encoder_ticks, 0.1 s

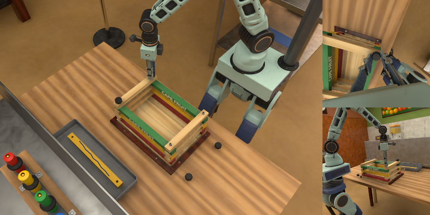R joints 26 23 -23 118 13 42 2, 326 -298 180, 0 0 -100, -86 -52 0, 29. Torso joints 402. Base. Camera 940 347 1154, -42 -40 -81, -68 73 -1
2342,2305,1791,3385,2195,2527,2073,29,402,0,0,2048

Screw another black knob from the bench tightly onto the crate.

2285,2318,1720,3383,2243,2540,2354,1,402,0,0,2048
